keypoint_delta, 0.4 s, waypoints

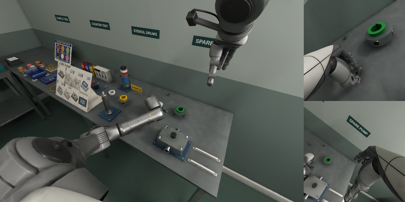R 200 212 381, 0 100 0, 52 0 85, 104, tips 9 -10 133, 25 112 135, 7 113 135, -11 113 131. L 53 696 635, 0 100 0, -33 0 -94, 24, tips 15 -31 134, 25 -71 136, 7 -71 136, -11 -44 72. Base. Head 31 41. Camera 720, 0 66 75, 100 0 0

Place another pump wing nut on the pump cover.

R500500500500501499500501500 L500508500502500505498500495t501497500i500504500m500504500r500500500 B500500500 E499500
